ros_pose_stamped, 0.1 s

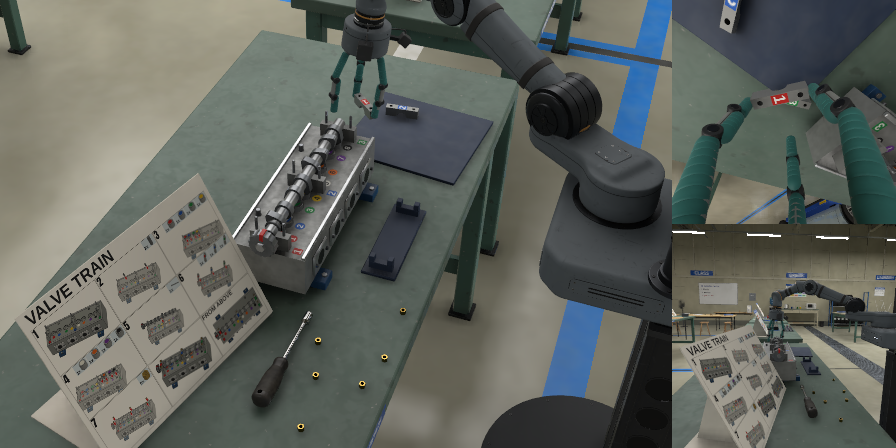R 653 -291 100, 9 11 -99, -97 23 -6, 88. Base. Camera 58 1404 1320, 27 -70 -66, -93 -36 1
pose: {position: {x: 0.6532, y: -0.2908, z: 0.1005}, orientation: {x: -0.621, y: 0.780, z: 0.015, w: 0.070}}
gripper: {position: 0.0881}
base: {forward: 0.0000, left: 0.0000, turn_left: 0.000}

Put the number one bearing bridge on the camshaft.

pose: {position: {x: 0.6518, y: -0.2592, z: 0.1445}, orientation: {x: -0.562, y: 0.825, z: 0.018, w: 0.060}}
gripper: {position: 0.0802}
